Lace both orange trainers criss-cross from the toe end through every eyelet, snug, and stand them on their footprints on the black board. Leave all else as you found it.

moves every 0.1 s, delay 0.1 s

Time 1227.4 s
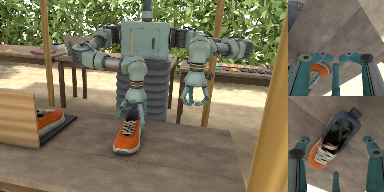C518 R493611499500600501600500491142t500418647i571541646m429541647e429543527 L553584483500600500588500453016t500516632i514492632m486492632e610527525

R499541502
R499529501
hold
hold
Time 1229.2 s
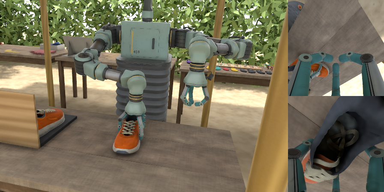C518 R493624499500600500600500491115t500433647i555532647m443533647e431553530 L553584483500600500588500453016t500516632i514492632m486492632e610527525

Rt500504500i496497500m504497500
Rt500504500i496497500m504497500
Rt500499500i496497500m504497500
Ri496498500m505497500
Ri496498500m505496500
Ri496498500
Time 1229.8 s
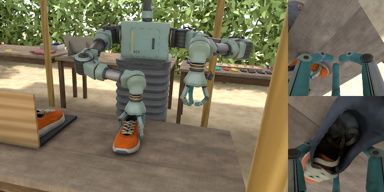C518 R493624499500600500600500491107t500434647i548528647m447532646e431553530 L553584484500600500588500452016t500516632i514492632m486492632e610527525

Ri496498500m505496501
Ri496498500
Ri496498500
Ri496497500
Ri496497500
Ri500499500
Rt500509500i497498499m503497500
Rt500514500i492495499m509494500
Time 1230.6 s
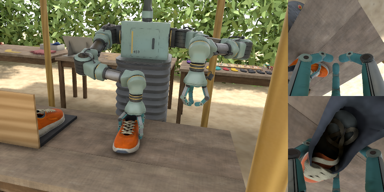C518 R493624499500600500600500491102t500431646i542524647m449531647e430553530 L553584484500600500588500453016t500516632i514492632m486492632e610527525

Rt500518501i486492498m515490500
Rt500516501i485490498m516488500
hold
Ri488488497
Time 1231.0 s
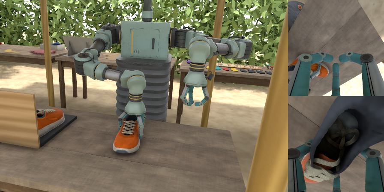C518 R493624499500600500600500491096t500436646i539525646m452531647e430553530 L553584484500600500588500453016t500516632i514492632m486492632e610527525

Rm511489499
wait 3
Rt500516500i490487497m510489499
Ri489490497m511490499
hold
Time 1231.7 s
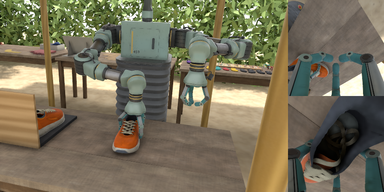C518 R493624499500600500600500491094t500436646i538525646m454530647e430553530 L553584484500600500588500453016t500516632i514492632m486492632e610527525

hold
Rt500517501i486488497m514488499
Rt500521501i482485496m518486498
Rt500521500i482485495m519485497
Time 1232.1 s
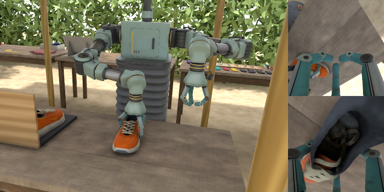C518 R493624499500600500600500491094t500436646i537526646m454531647e430553530 L553584484500600500588500453016t500516632i514492632m486492632e610527525

Rt500521500
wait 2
R499484501
R498470502500501500500
R492458504499505500500e488475495
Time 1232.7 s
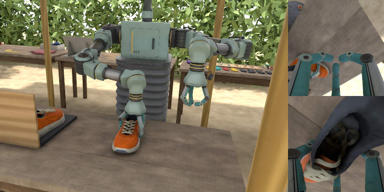C518 R493622499500600500600500491091t500437646i536527646m457530647e430553530 L553584483500600500588500453016t500516632i514492632m486492632e610527525

R484456508500510500500
R471459513500517500500
R465464515500521500500
R471475512500517500500
